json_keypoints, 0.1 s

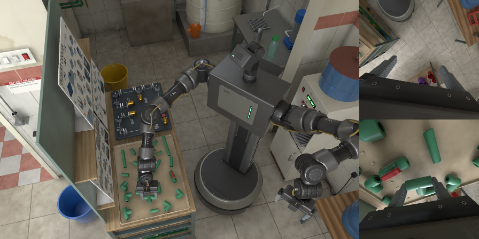R 672 -158 48, 17 13 -98, -63 78 0, 63. L 420 447 399, 0 0 -100, 0 100 0, 110. Camera 974 367 1549, -44 -39 -81, -63 78 -3
{"right": {"points": [652.4, -173.5, 165.6, 698.2, -190.2, 48.4, 646.3, -125.5, 48.2]}, "left": {"points": [419.6, 446.9, 518.8, 419.5, 511.8, 398.7, 419.5, 381.8, 398.8]}}

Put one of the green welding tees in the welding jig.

{"right": {"points": [641.9, -184.2, 205.5, 684.1, -196.4, 88.1, 638.9, -140.3, 88.2]}, "left": {"points": [419.0, 446.5, 519.2, 418.9, 511.5, 399.1, 418.9, 381.5, 399.2]}}
